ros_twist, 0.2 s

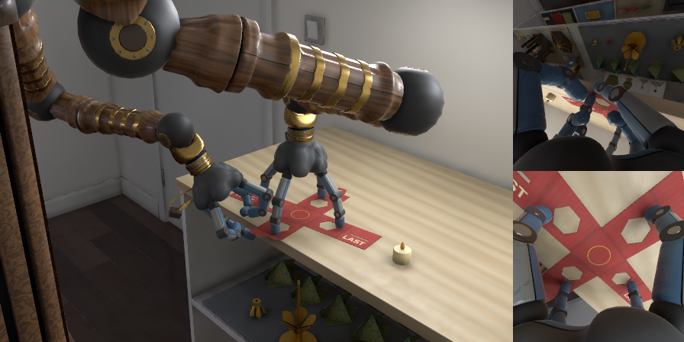R 609 -3 17, 0 0 -100, 27 -96 0, 191, tips 0 -106 179, 106 -1 179, 1 105 179, -104 0 179. L 460 0 9, 34 -46 -82, -48 67 -57, 15, tips 0 0 179, 34 0 132, 0 -34 132, -34 0 132. Base. Camera -297 -961 725, 57 71 -42, 77 -64 -2

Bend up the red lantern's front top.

right_twist: {linear: {x: 0.000, y: 0.000, z: 0.000}, angular: {x: 0.00, y: 0.00, z: 0.00}}
right_gripper: {position: 0.188}
right_thumb: {thumb_x: 0.000, thumb_y: 0.000, thumb_z: 0.000}
right_index: {index_x: 0.001, index_y: 0.005, index_z: 0.000}
right_middle: {middle_x: 0.000, middle_y: 0.000, middle_z: 0.000}
right_ring: {ring_x: -0.006, ring_y: 0.001, ring_z: -0.001}
left_twist: {linear: {x: 0.029, y: 0.004, z: 0.044}, angular: {x: -0.28, y: -0.20, z: 0.00}}
left_gripper: {position: 0.014}
left_thumb: {thumb_x: 0.000, thumb_y: 0.000, thumb_z: 0.000}
left_index: {index_x: 0.000, index_y: 0.000, index_z: 0.000}
left_middle: {middle_x: 0.000, middle_y: 0.000, middle_z: 0.000}
left_ring: {ring_x: 0.000, ring_y: 0.000, ring_z: 0.000}
cmd_vel: {linear: {x: 0.000, y: 0.000}, angular: {z: 0.00}}
